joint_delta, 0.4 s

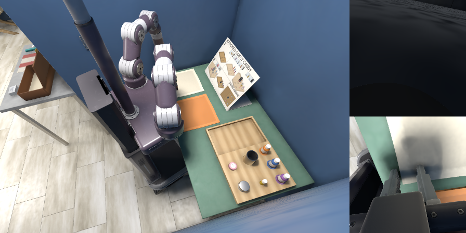R joints -61 49 34 75 -1 21 -11, 267 174 15, 2 1 -100, 95 -30 1, 31. L joints 35 35 49 87 -1 9 39, 331 379 15, 0 1 -100, 95 -31 0, 33. Torso joints 764. Base. Camera -88 -554 973, 24 49 -84, 84 -53 -7

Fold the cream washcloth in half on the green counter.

R508503499498511501482482 L494504497495504504502467 T499 B500500500
